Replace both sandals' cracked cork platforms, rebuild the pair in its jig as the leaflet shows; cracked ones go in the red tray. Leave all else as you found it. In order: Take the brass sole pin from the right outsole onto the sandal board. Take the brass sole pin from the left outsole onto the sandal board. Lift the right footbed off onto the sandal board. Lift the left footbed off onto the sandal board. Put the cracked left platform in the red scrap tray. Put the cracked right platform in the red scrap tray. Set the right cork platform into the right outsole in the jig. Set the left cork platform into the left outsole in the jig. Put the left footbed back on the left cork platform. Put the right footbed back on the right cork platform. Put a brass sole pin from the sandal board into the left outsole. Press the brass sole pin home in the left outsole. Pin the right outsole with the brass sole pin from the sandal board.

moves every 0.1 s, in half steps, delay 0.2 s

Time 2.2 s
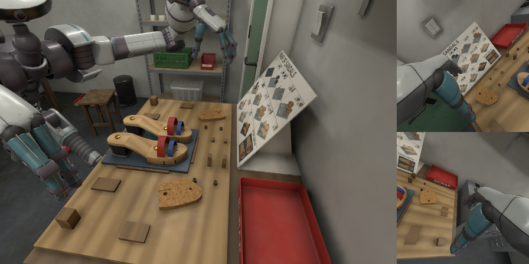C536 R433561308499600500588500453119t521486652i530630654m506630655e322560268 L511552443500600500411500546119t522514652i530370654m506370654e463558550

hold
B500499501
B499495504
B497489508
B496484512
B495479515
B494474518
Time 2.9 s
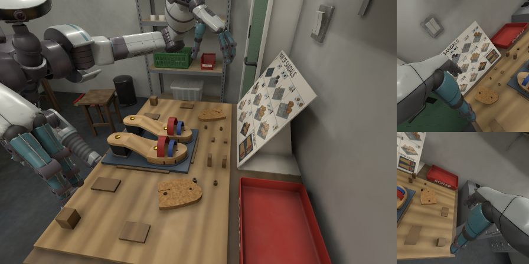C536 R433561308499600500589501454119t521486652i530630654m506630655e322560267 L510552444500600500411500545119t522514652i530370654m506370654e461558550

B493470522
B492466524
B491464526
B491461528
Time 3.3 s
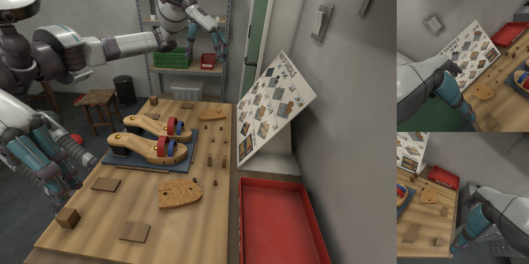C536 R433561306499600500591501458119t521486652i530630654m506630655e325560260 L503552445500600500409500541119t522514652i530370654m506370654e449558550

B491460529
B491460529
B491460529
B491461529
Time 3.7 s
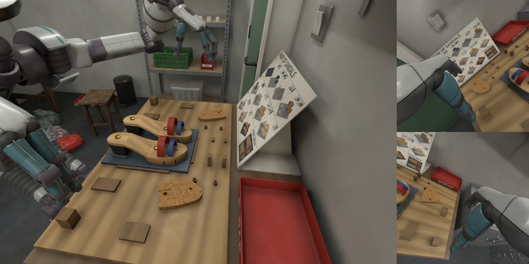C536 R433561303499600500594500466119t521486652i530630654m506630655e329560249 L493552447500600500406500534119t522514652i530370654m506370654e431558547

B491463527
B492466525
B493469522
B494473520
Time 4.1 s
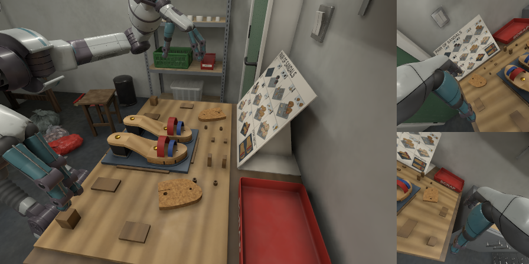C536 R434561301499600500596501473119t521486652i530630654m506630655e334560238 L482552449500600500403500526119t522514652i530370654m506370654e412558544

B494477517
B495482514
B497487509
B499493505
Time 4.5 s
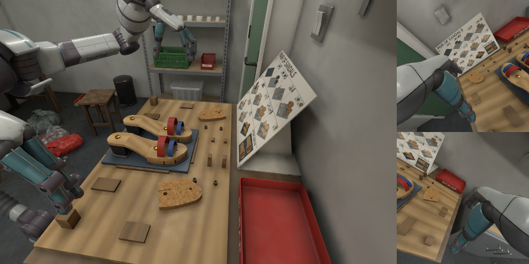C536 R435562298499600500598501479119t521486652i530630654m506630655e339560230 L474552449500600500402500521119t522514652i530370654m506370654e399558540

hold
hold
hold
hold
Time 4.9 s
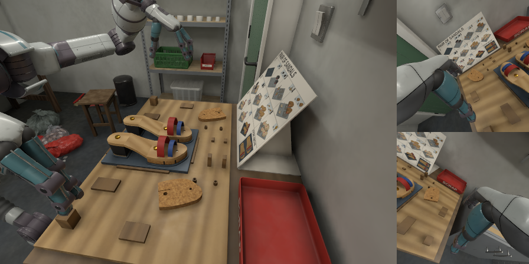C536 R435561298499600500598500481119t521486652i530630654m506630655e340560228 L471552449500600500402500519119t522514652i530370654m506370654e395558539

hold
hold
hold
hold
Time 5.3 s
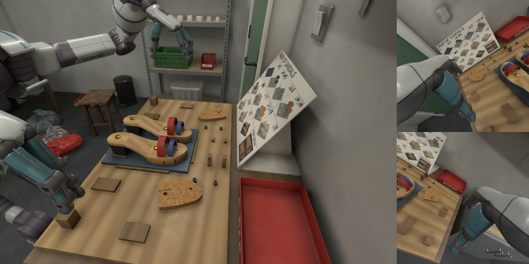C536 R435561298499600500598500481119t521486652i530630654m506630655e340560228 L471552449500600500402500519119t522514652i530370654m506370654e395558539

E506503
E526513
E549524
E561531
E552526
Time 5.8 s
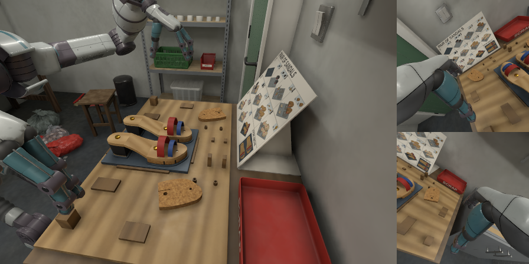C536 R435561298499600500598501481119t521486652i530630654m506630655e340560228 L471552449500600500402500519119t522514652i530370654m506370654e395558539

hold
hold
hold
hold
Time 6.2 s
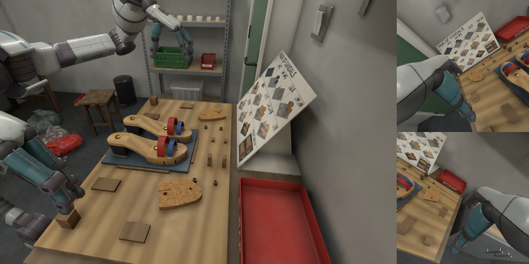C536 R435561298499600500598501481119t521486652i530630654m506630655e340560228 L472552449500600500402500519119t522514652i530370654m506370654e395558539

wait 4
R501502504502500500500
R502504512504498501500
R502506520508498500500
R503508528513498502500e500496500
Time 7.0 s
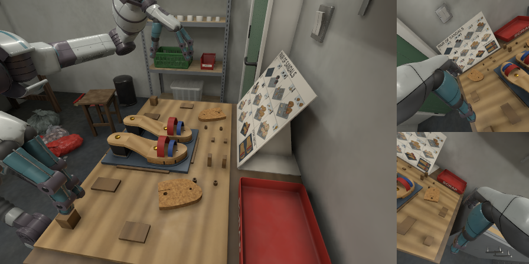C536 R435561298500600500598500481119t521486652i530630654m506630655e340560228 L472552449500600500402500519119t522514652i530370654m506370654e395558539

R502510534517498503500e498496498
R502512540519496503500e500498500
R501514549523496504500e502500502
R503512557527496505500e502502500
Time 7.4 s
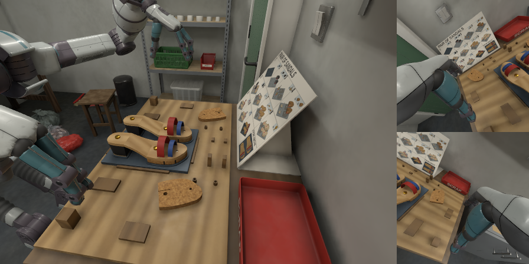C536 R436563304498600508598503482119t521486652i530630654m506630655e341560228 L472552449500600500402500519119t522514652i530370654m506370654e395558539

R500510563532498506500e502498502
R497512570536498507500e502502502
R496508576541500511500e502504500
R492508579543500514500e504504501
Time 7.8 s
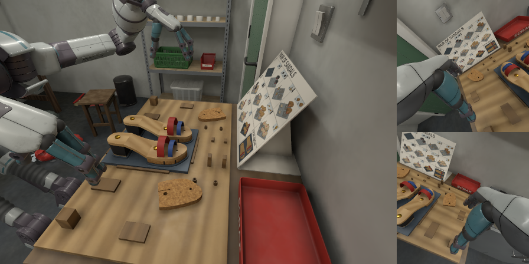C536 R436565316495597525599509486119t521486652i530630654m506630655e342560229 L472552449500600500402500519119t522514652i530370654m506370654e395558539

R493500583548502515500e502498502
R490494585550504519500e500502498
R488488586555506522500e502502502
R488482586558508528500e502504500
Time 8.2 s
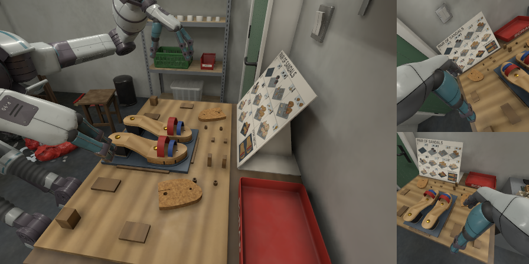C536 R434566333487585551597521490119t521486652i530630654m506630655e343560229 L472552449500600500402500519119t522514652i530370654m506370654e395558539

R491472583561512531500e502502500
R492466579564514537500e505500503
R496456574565516541500e502500500
R500452567566520547500e504500501
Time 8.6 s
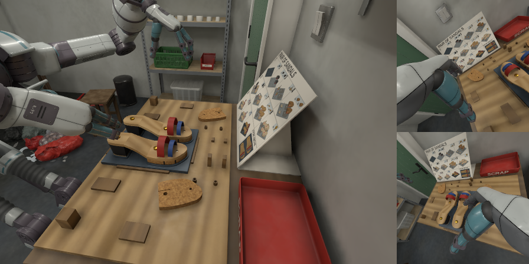C536 R432562351478556580591541497119t521486652i530630654m506630655e344560229 L471552449500600500402500519119t522514652i530370654m506370654e395559539

R509450557567522552500e507502503
R517444548570524560500e504498501
R527444536571526566500e504496501
R535450526570528570500e507494503
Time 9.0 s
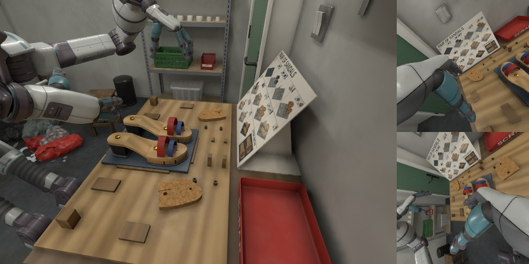C536 R432550366480509598575566510119t521486652i530630654m506630655e346560230 L471552449500600500402500519119t522514652i530370654m506370654e395558539

R545456514569528576500e509494504
R554470504570530580500e509492504
R562484492569530587500e511492506
R565500488570532591500e511488504
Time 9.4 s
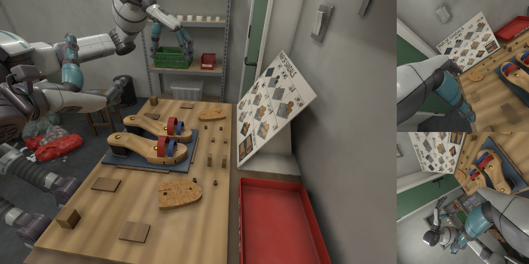C536 R440538372506458590542583536119t521486652i530630654m506630655e348558231 L471552449500600500402500519119t522514652i530370654m506370654e395558539

R566516483568532593500
R562532484566530593500
R552544486564528592500
R542552488561528588500e523472514
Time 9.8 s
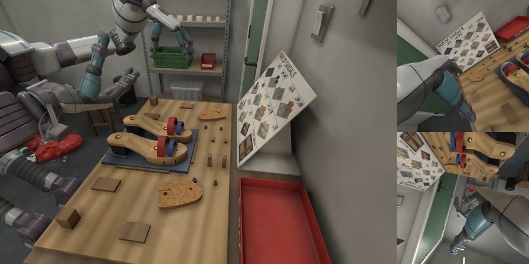C536 R455536368557440557504571571119t521486652i530630654m506630655e350556232 L472552449500600500402500519119t522514652i530370654m506370654e395558539

R535554491559528585500e525466516
R528552495558530581500e530468519
R524554496557532577500e532470520
R521552494556534573500e533466522
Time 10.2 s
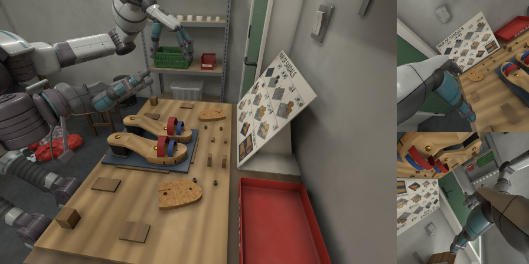C536 R466547364594471520489530595119t521486652i530630654m506630655e355552235 L472552449500600500402500519119t522514652i530370654m506370654e395558539

R521548490558536568500e530468521
R518546488557540565500e533470522 Le500502500
R518544486556544561500e533472524 Le500500500
R518540486555546557500e536470528
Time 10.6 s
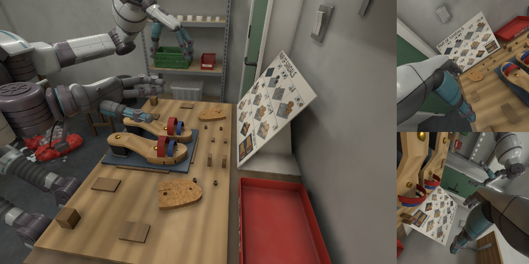C536 R471559361598519495507487599119t521486652i530630654m506630654e361547239 L472552449500600500402500519119t522514652i530370654m506370654e395558539

R515538485555548553500e534472528 Le500500500
R513532483552552549500e532470529
R509528484549554546500e532472529
R503526485547556542500e532474531
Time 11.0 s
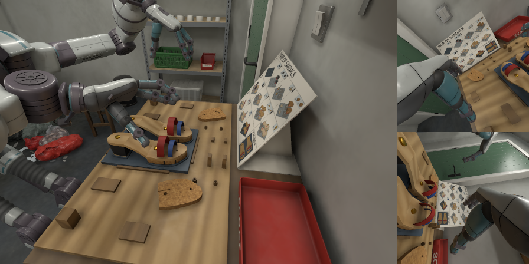C536 R474570358578560482547462580119t521486652i530630654m506630654e368541244 L472552449500600500402500519119t522514652i530370654m506370654e395558539

R501520486544558539500e530472529
R495518487541560535500e530476529
R493516487538560531500e528476529
R488514490534558528500e526474530
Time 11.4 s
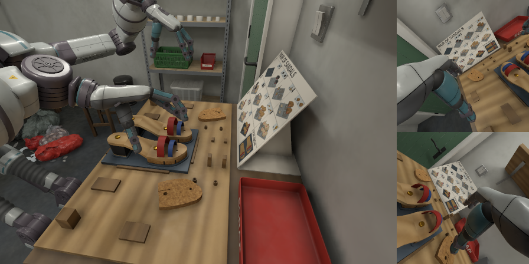C536 R473576355549586483583461540119t521486652i530630654m506630654e374536249 L472552449500600500402500519119t522514652i530370654m506370654e395558539

R488510490529558525500e526474532
R484508491524556522500e524472532
R482506489520556519500e524478530
R480500490517554517500e522476530
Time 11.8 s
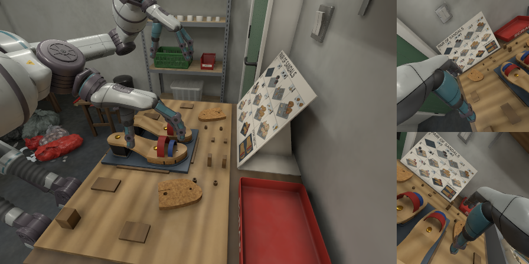C536 R470580352524597492597475494119t521486652i530630654m506630654e379532255 L472552449500600500402500519119t522514652i530370654m506370654e395558539

R478500492515552515500e519478527
R478498492512550512500e517476527
R478498492508546511500e517480527
R478492492506544509500e515480524
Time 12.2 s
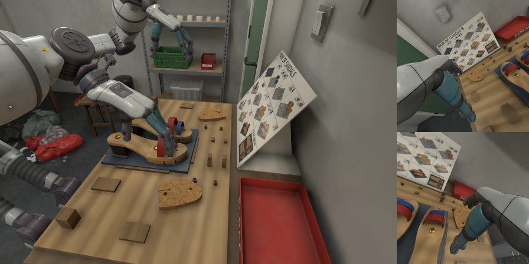C536 R466581351511599499589490455119t521486652i530630654m506630654e383527260 L472552449500600500402500519119t522514652i530370654m506370654e395558539

R478492492504540509500e515482526
R478490494501538508500e515484524
R480490494499534506500e512484520
R481490495499532504500e512486520
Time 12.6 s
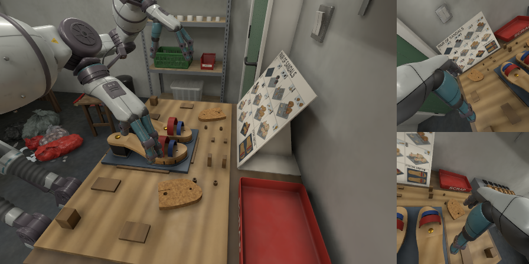C536 R460580349504600503571499429119t521486652i530630654m506630654e385523265 L472552449500600500402500519119t522514652i530370654m506370654e395558539

R483490495499528504500e510486519
R483490495498524502500
R487490494498522502500
R487492496496518503500
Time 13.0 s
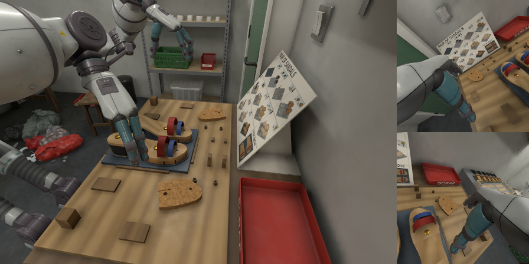C536 R456578348502600502553501415119t521486652i530630654m506630654e388521269 L471552449500600500402500519119t522514652i530370654m506370654e395558539

R489494498496516503500
R492494500498512502500
R493494497498508500500
R495496497498506500500
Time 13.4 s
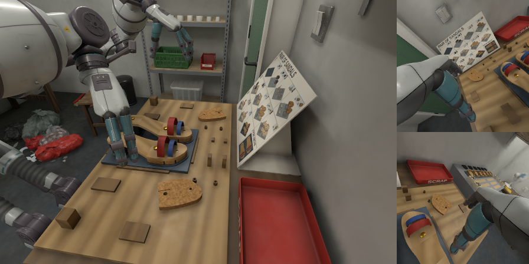C536 R453576347501600501541500409119t521486652i530630654m506630654e389519271 L472552449500600500402500519119t522514652i530370654m506370654e395558539

hold
hold
hold
Rm500499500
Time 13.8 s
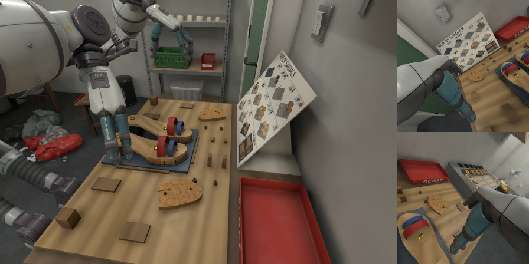C536 R452575346500600500536500407119t521486652i530630654m506630654e389519272 L471552449500600500402500519119t522514652i530370654m506370654e395558539

Ri498500500m500485501
Ri495500500m500448485
Ri493500499m502431456
Ri494500499m503448446
Rm502479461
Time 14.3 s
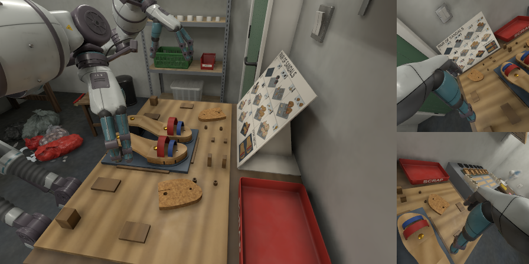C536 R452575346500600500536500407111t521486652i528629653m506606653e389519272 L471552449500600500402500519119t522514652i530370654m506370654e395558539

Rm501495484
Rm500498492
Rm500500495
R502500500t500502500i500491502 L496500501
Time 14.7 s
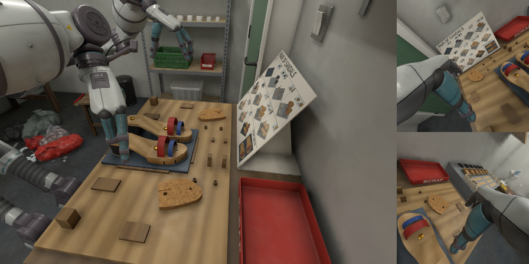C536 R452575346500600500536500407085t522486652i522629653m508555598e389519272 L472552449500600500402500519119t522514652i530370654m506370654e395558539

R508498499500504500500t500505501i500488502e496486503 L477496506500502500500
R515496495500508500500t500508501i500487501e498478511 L452490513498504498500
R522492496500510498500t500509501i500489500e498464521 L426486516495506497500
R526492499500512498500t500510500i500490500e497456525 L410484509495506497500
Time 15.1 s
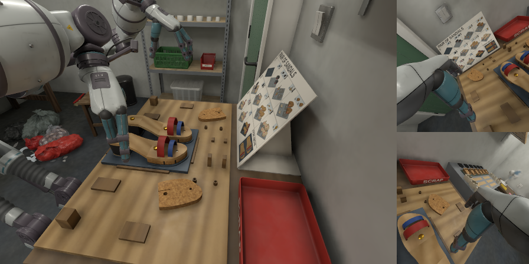C536 R453575346500600500536500407079t522489652i522621654m508555593e389518272 L470552450500600500402500519119t522514652i530370654m506370654e394558539

R529494505499514496500t500510500i500490498e500454533 L404488490496508499500
R530500509499514496500t500510500i500489493e511474535 L405490471496508499500
R527508515500514498500t499510500i501490487e517488534 L413496447496508499500
R522514520500514498500t500510496i503491484e518484541 L420498430496510499500
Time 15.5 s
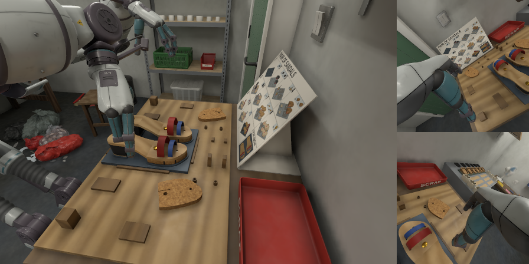C536 R458574346501600500527499404059t522501653i522606654m508555593e389510277 L454549451503600497403503523119t522514652i530370654m506370654e383557547

R515516528500514498500t501511490i503492489e515474548 L429502416496510501500
R510518531497516496500t502510484i502491494e517480548 L434504411494510501500
R504520532499516496500t502509484i501490498 L439506406494508499500
R502522532500514498500t501509490i501490500 L445508403494508499500
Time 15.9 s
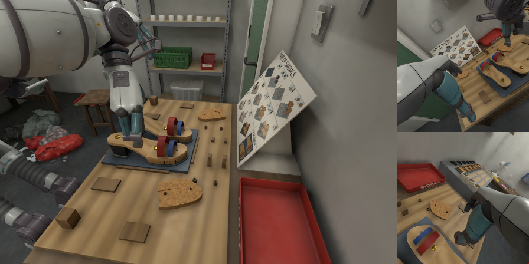C536 R463576350502600499518499402038t522515649i525592637m508555593e392506285 L437549438504600494405506529119t522514652i530370654m506370654e385555545

R504522530500514498500t500510496i500495500 L449512400496510499500
R504522532498514498500t500509499i500496500e517490546 L455518401496510499500e571490436
R500522533498514498500e510476551 L463530403496510499500e567494434
R498520533500514498500t500502500i500498500e511482549 L472540408494508499500
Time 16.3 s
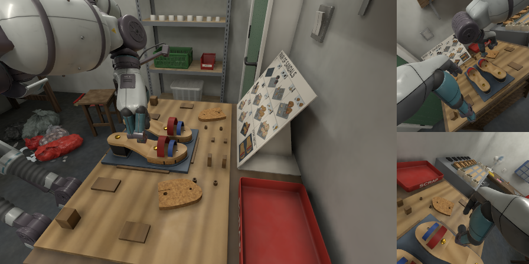C536 R464580356504600498507498400020t524528634i526581635m508555593e397507293 L425550419505599491406508534119t522514652i530370654m506370654e399554535

R498522531500516498500t500501500 L486554415494508499500
R501524528500516498500t500502500 L501566418494510499500
R502528524498514498500t500504500 L517580428494510499500
R502530524498514498500t500502499i500497499m500500499 L527586438494510499500
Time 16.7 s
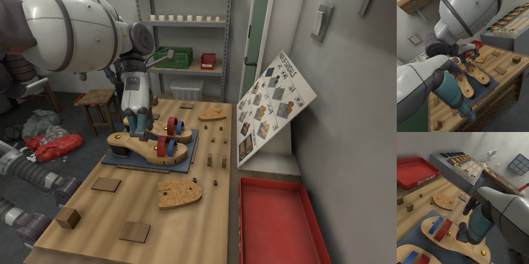C536 R463584363505600496497497400013t524533634i526579635m508555593e400505302 L420558400506599488409510540119t522514652i530370654m506370654e412555521

R502530520500512498500t501506497i501493497m500500496 L535590449493508497500
R501532516500510498500t500501500i500501500m500499500 L539588456493508497500e499562492
R501534508500508498500t500500501i499503501m500500501 L542584466495508497500
R503534504i499504502 L542574474496506499500
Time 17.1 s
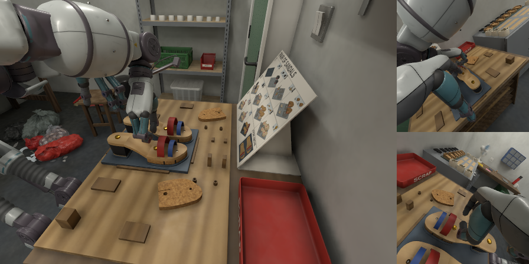C536 R464590367506600495487496401007t524537632i527576634m508555592e404508308 L424574387505599484412512545119t522514652i530370654m506370654e418566514

R504530501500502500500 L535560483
R504524501 L526544489498502498500
R502512500 L515524495
L506510499
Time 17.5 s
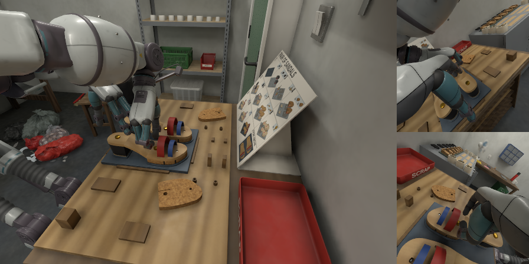C536 R464597368506600494483495402009t524538633i526579635m508554593e406512310 L432589380505598481414513549119t522514652i530370654m506370654e416577514

hold
hold
hold
R502510500 L502502502
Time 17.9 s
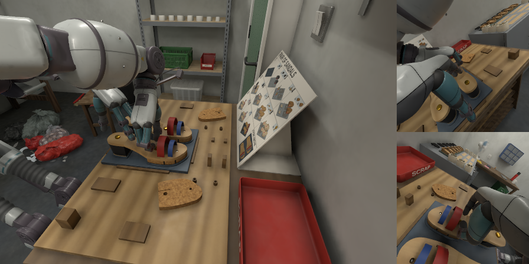C536 R465599368506600494483495402009t524538633i526579636m508554593e406513310 L434592380506598481414514549119t522514652i530370654m506370654e416579514

R502520500e504502509 L504504501
R502524502498500500500e506508509 L504506501498500500500
R502520502e505508507 L502506502
R502516500
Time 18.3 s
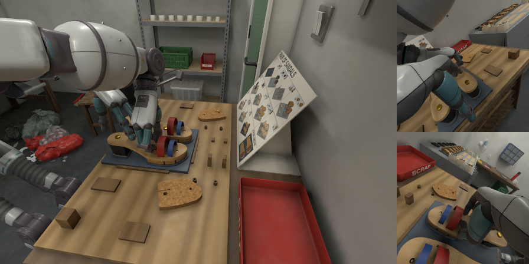C536 R465601368506600494483495402009t524538633i526579636m508554593e407514310 L434593380506598481414514549119t522514652i530370654m506370654e416579514

R504512499
R502508500
hold
hold
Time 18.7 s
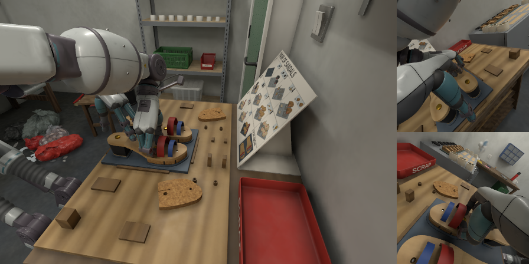C536 R466604368506600493483494402009t524538633i526579636m508555593e408515311 L434594380505598480414515549119t522514652i530370654m506370654e415580515

R500500498t500502501i500498500
R499498496t500505501i500495500
R499496496i501495500
Rt500501500i501495500
Rt501498500i501495500
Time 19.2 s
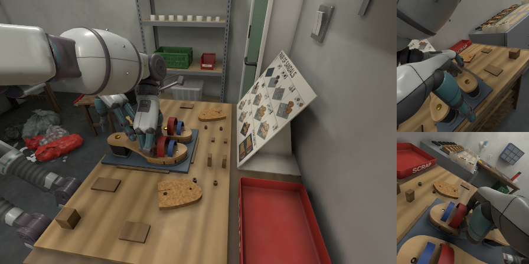C536 R466604368506600494483495402005t524540633i526577636m508554593e408515311 L434594380505598480414515549119t522514652i530370654m506370654e415580515

Rt500498499i500495500
Ri500495500
Rt501505498i501495498
Rt502517493i503486491m500500497
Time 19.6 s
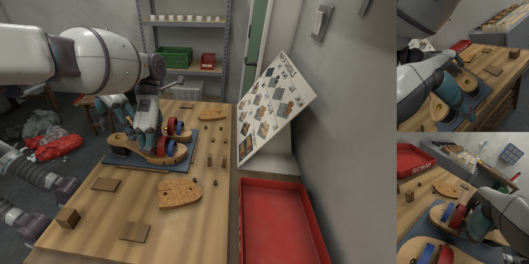C536 R465603368506600493483494402003t524540634i527571636m508554593e408515311 L434594380505598480414515549119t522514652i530370654m506370654e415580515

Rt503526487i505478484m500499496
Rt504529483i506475480m500500496
Rt504530483i506473480m500500496
Rm500500496
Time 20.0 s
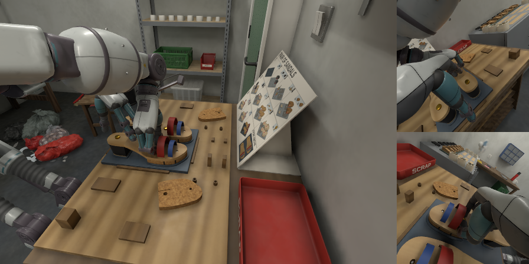C536 R465603368506600493483495402001t524541633i527570636m508554590e408515311 L434593380505598480414515549119t522514652i530370654m506370654e415580515

Rt504530482i506472479m500500496 L502508500
R502502500m500500496 L502522500
L502534500
Rm500500496 L500540500
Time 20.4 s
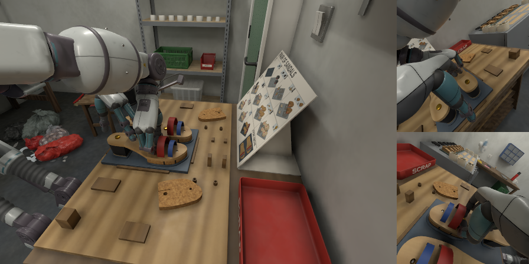C536 R465603368506600494483495402001t524541634i527570637m508554585e407515311 L434594380506598480414515549119t522514652i530370654m506370654e415580515

L500540500
R502500500 L500542500i500503501e493512505
R502498500m500501498 L500540500i500506502m500506502
R502496500 Li500509503m500509503
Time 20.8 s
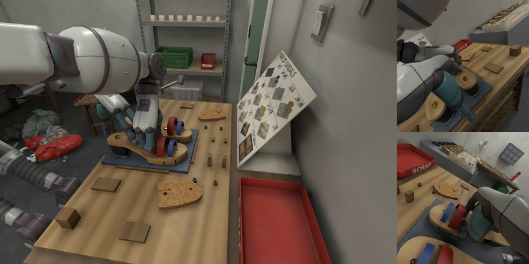C536 R465603368507600493483495402001t524541634i527570637m508554580e408515311 L435599380508597478414518548119t522514652i530366652m506365653e413584516

R502492500 Li499511504m499512504
R502490500 Li499512505m499513504
R502486500 Li499514505m499514504
R502484500 Li499515505m499515504
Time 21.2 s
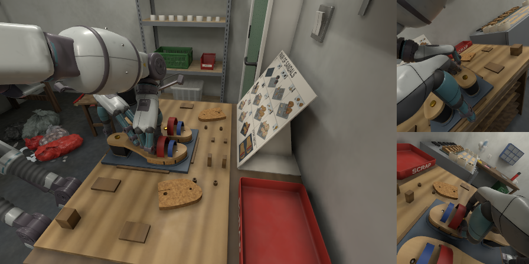C536 R465603368506600493483495402001t524541635i527570638m508555578e408515311 L435600380511597477415522548119t522514652i531363651m506362652e412584518

R502482500 Li499515505m499516504
R502482500 Lm499516504
R502482500 L496528501i499515505m499516503
R502486500 L496524501m500517503
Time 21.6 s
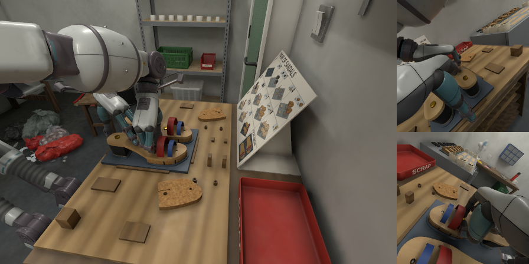C536 R465601368506600493483494402001t524541635i527570638m508555578e407514311 L436600380512596476415522548119t522514652i530367652m506365654e412584518

R502492500 L496512501i499515505
R502496500 L494494501i500515505m500517503
L492476501i500515504m500517502
L492462501
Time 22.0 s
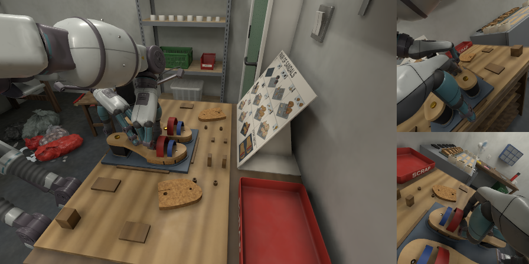C536 R465598368507600493483495402001t524541635i527570638m508555578e406513311 L436599380511597477415521548119t522514652i530369653m506367654e412584517

L494464499i500508502
Li500499500m500499500
L500494500i500490498m500489499
Li500489497m500487498
